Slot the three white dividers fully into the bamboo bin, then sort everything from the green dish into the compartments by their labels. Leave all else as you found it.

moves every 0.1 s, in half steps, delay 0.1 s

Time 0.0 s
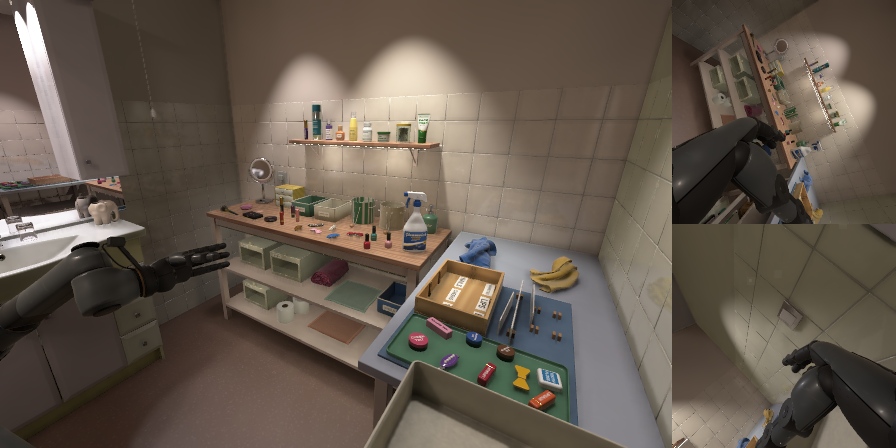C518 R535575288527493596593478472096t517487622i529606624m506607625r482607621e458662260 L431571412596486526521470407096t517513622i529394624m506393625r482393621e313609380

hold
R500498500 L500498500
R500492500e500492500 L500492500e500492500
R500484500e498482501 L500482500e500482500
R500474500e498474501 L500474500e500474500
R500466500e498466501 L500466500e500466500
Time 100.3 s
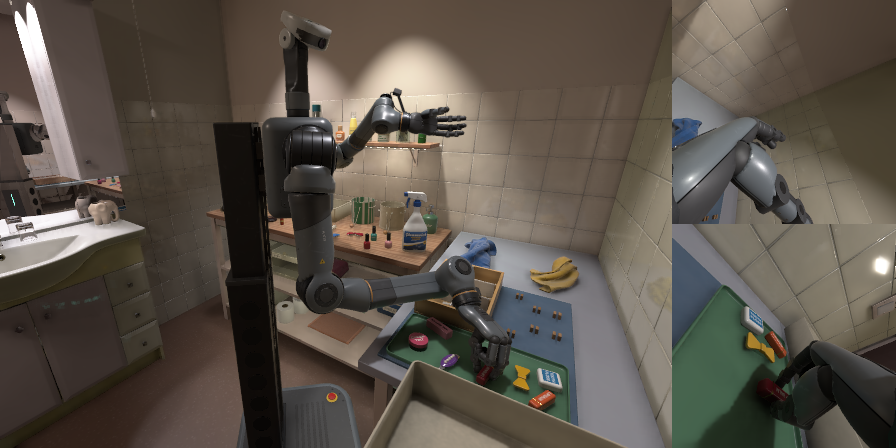C518 R580630383481592465549478416007t517528623i525559625m506544574r487541566e489588400 L592496501570486430429470436096t517513622i529394623m506393625r482393621e506534588

Rt502516495i499486494
R500496500t502515496m500500497r500500497
R500474500t503515496i499486495m500500497r500500497
R500450500m500500497
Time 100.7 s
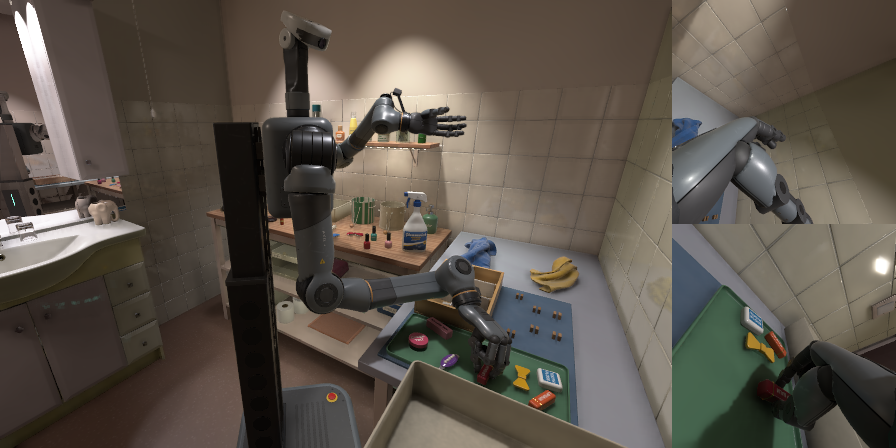C518 R580629383481592465550479416005t515530623i525558624m506544571r487541563e489588400 L592496501570486430429470436096t517513622i529394623m506393625r482393621e506534588

R498436501502490499500m500500497r500500497
R498434501500480500500t504515496m500500497
R498446504500470500500m500500497r500501497
R500460510500466500500
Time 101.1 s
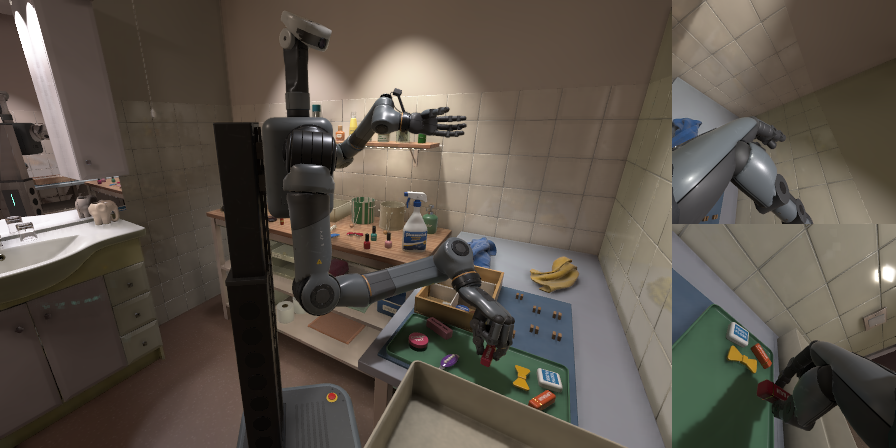C518 R581616384485592464558479421005t515530623i525558625m506544567r487541560e487587398 L592496501570486430429470436096t517513622i529394623m506393625r482393621e506534588

R504472522500464500500m500500497r500501498e476490468
R512480536500462500500
R517486550500462500500
R520492557500462500500m500501499r500501499
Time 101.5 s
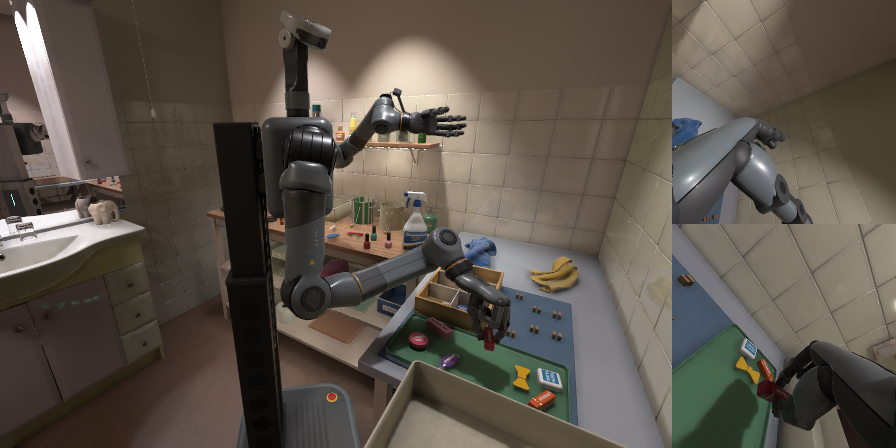C518 R582610389496592462577479440005t515530623i525558625m506544564r487542557e482585392 L592496501570486430429470436096t517513622i529394623m506393625r482393621e506534588

R520496557500462500500
R519498556500462500500
R518498554502462499500
R518498554502464499500
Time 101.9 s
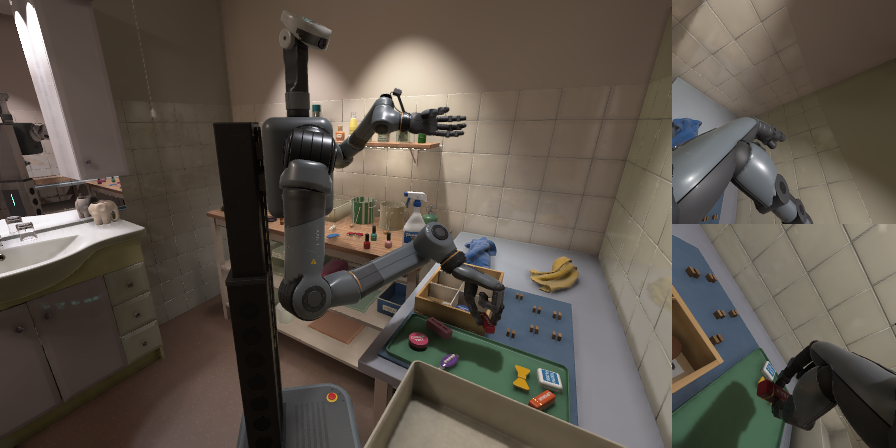C518 R588609403508592462592478467006t515530623i525558625m506545563r486543556e482584388 L592496501570486430429470436096t517513622i529394623m506393625r482393621e506534588

R518500551502464499500e509492478
R519500553500462500500
R519498553500462500500
R519496553502462499500
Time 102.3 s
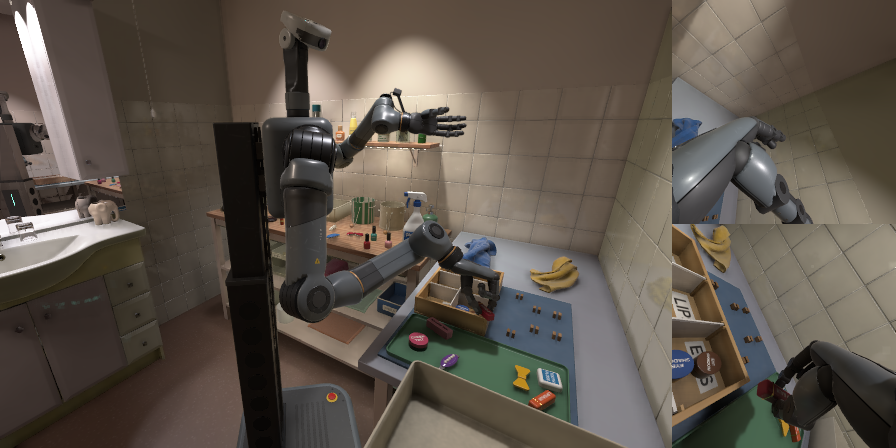C518 R591609413517592465597478490006t515530623i525558625m506545563r486543556e484583385 L592496501570486430429470436096t517513622i529394623m506393625r482393621e506534588

R519498553502462499500
R518498551502462499500
R518498551500462500500
R519498553501462502500
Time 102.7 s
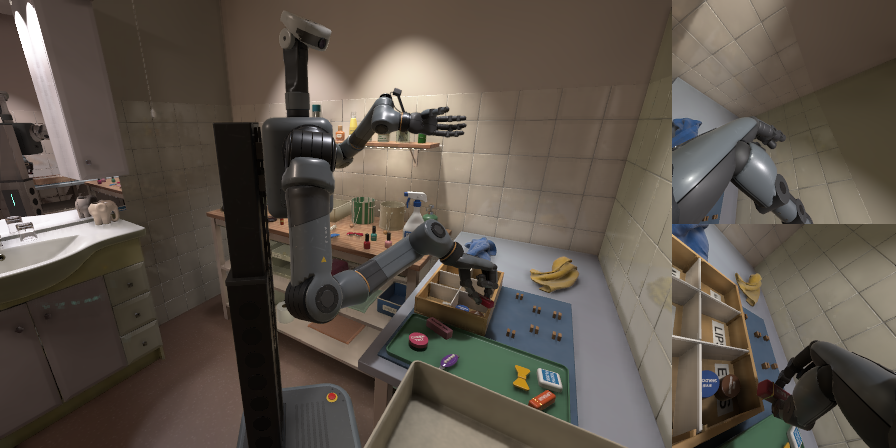C518 R596609426528592472595478521006t515530623i525558625m506545563r486543556e489581381 L592496501570486430429470436096t517513622i529394623m506393625r482393621e506534588

R521498552503462500500
R518498551502462499500t505515496
R518498551502462499500
R518498551500462500500
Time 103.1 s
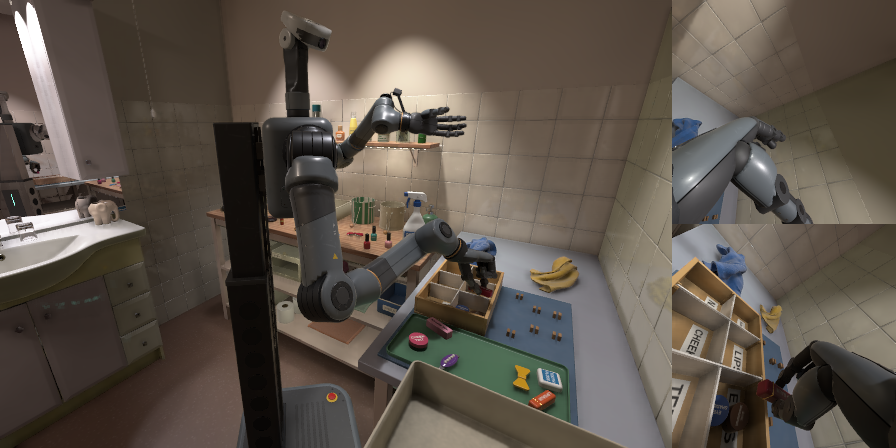C518 R601608438534592482586477547006t516530623i525559625m506545563r486543556e496578377 L592496501570486430429470436096t517513622i529394623m506393625r482393621e506534588

R520498550500462500500e549476479
R521498552502462499500e553474481
R523500555502462499500
R524500559501462502500
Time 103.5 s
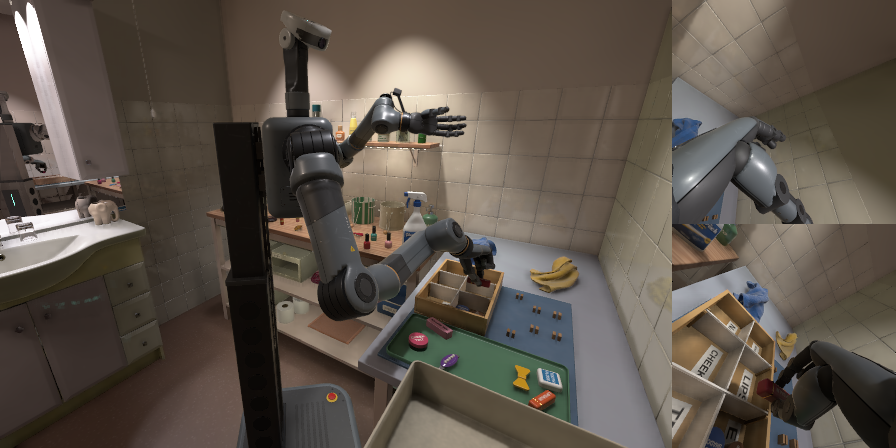C518 R605608450539592492569477569006t517530623i525559625m506545563r486543556e507574374 L592496501570486430429470436096t517513622i529394623m506393625r482393621e506534588

R522504556501462502500
R520508547500464500500
R514510532502468499500
R508512517503472500500
